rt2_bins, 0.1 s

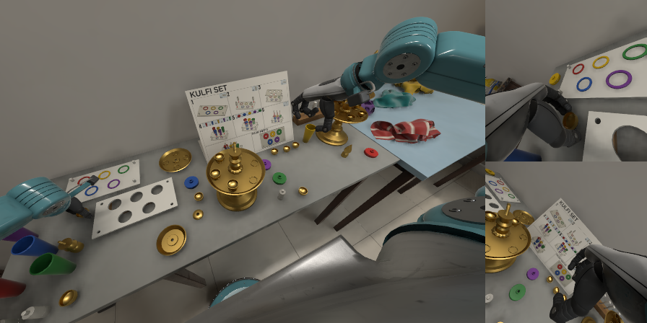R 406 -350 253, 0 0 -100, 98 20 0, 34, tips 15 13 110, 15 81 111, 6 43 75. L 556 357 20, 0 0 -100, -71 -71 0, 43, tips 15 -18 124, 24 -75 126, 6 -76 125. Base. Head -24 50. Camera 142 -32 530, 59 -27 -76, -41 -91 0

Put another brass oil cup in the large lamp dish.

0 128 128 128 128 128 128 164 128 128 128 128 128 128 128 128 128 128 128 128 128 128 128 157 128 126 128 128 131 128 128 130 128 128 128 128 128 128
